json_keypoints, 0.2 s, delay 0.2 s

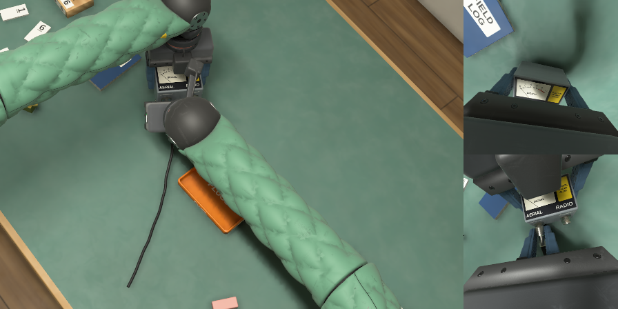R 922 -207 32, 52 28 -80, 36 -93 -9, 17. L 990 -206 29, -7 -3 -100, 37 -93 0, 85. Camera 286 -305 1184, 45 -3 -89, 21 -97 13
{"right": {"points": [859.7, -240.5, 128.6, 915.8, -189.6, 33.7, 929.2, -223.9, 30.4]}, "left": {"points": [998.6, -203.0, 148.2, 1009.4, -254.8, 28.4, 970.9, -157.4, 28.6]}}

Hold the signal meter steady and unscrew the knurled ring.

{"right": {"points": [836.4, -181.0, 108.2, 918.9, -198.3, 22.2, 925.0, -213.6, 33.4]}, "left": {"points": [998.2, -203.7, 146.8, 1007.9, -250.3, 26.9, 972.3, -162.4, 27.4]}}
